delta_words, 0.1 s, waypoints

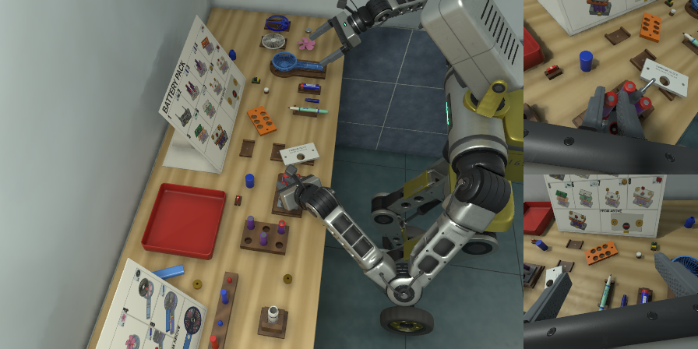R 164 993 1148, -80 57 -17, -21 0 98, 110. L 50 1123 735, -40 62 68, 86 0 51, 17. Base. Camera 1224, -1 83 56, 100 1 0

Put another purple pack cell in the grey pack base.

R up 1 ccw 1 L down 1 near 1 tipaway 0 close 8 B500500500
